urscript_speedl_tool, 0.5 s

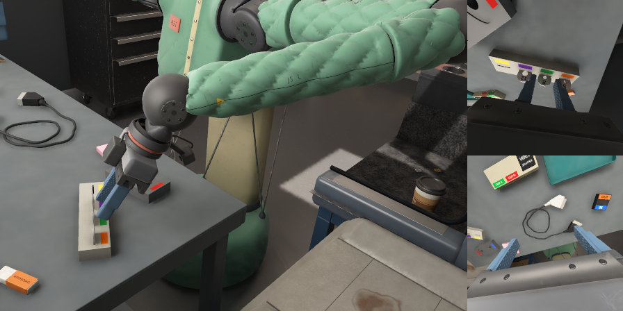R -473 264 894, 0 100 0, -68 0 73, 110. L -171 448 575, -49 86 -14, 28 0 -96, 36. Camera 503, 5 50 86, 100 -9 0

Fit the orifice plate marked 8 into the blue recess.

speedl(in_tool([0.001, -0.001, 0.001, 0.00, 0.00, 0.00]), a=5) # right
rq_move(0) # right
speedl(in_tool([0.003, 0.001, 0.032, 0.00, 0.00, -0.01]), a=5) # left
rq_move(173) # left
